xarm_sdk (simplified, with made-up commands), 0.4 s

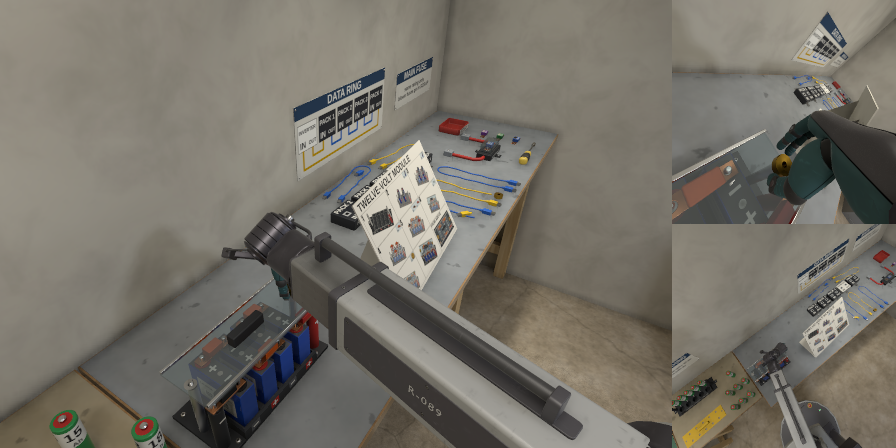R 642 -240 151, 0 -1 -100, 39 -92 1, 35, tips 15 22 122, 23 72 123, 6 72 123, -8 32 79, -18 32 70. Base. Camera 177 283 762, 46 -70 -55, -83 -55 0
arm.set_servo_cartesian([642.0, -240.5, 151.2, 179.6, 0.2, 23.3])
arm.set_gripper_position(318)
arm.move_thumb(14.7, 22.5, 122.2)
arm.move_index(23.4, 72.3, 122.8)
arm.move_middle(6.3, 72.3, 122.6)
arm.move_ring(-8.4, 31.5, 78.6)
arm.move_little(-17.8, 32.4, 70.2)
base.move(0.0, 0.0, 0.0)

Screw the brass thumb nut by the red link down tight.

arm.set_servo_cartesian([641.8, -241.1, 151.5, 179.6, 0.3, 23.4])
arm.set_gripper_position(206)
arm.move_thumb(14.7, 28.5, 122.2)
arm.move_index(23.4, 64.2, 122.8)
arm.move_middle(6.3, 64.1, 122.6)
arm.move_ring(-8.6, 31.0, 77.3)
arm.move_little(-17.6, 32.6, 70.7)
base.move(0.0, 0.1, 0.0)
